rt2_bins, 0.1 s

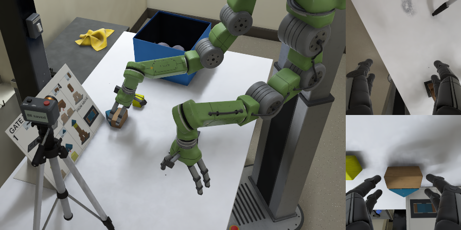R 580 -250 56, 27 -20 -94, 59 81 0, 97, tips 18 -56 147, 18 57 147, -18 57 147, -18 -58 147. L 479 313 250, 0 0 -100, 54 -84 0, 126, tips 18 74 147, 18 -74 147, -18 -74 147, -18 74 147. Base. Camera 786 1124 1297, -23 -70 -67, -95 30 1

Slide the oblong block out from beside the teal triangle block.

0 128 128 123 128 128 128 68 128 128 128 128 126 128 128 126 128 128 129 128 128 128 128 128 128 128 0 128 128 128 128 128 128 128 128 128 128 128 128 128 128 128
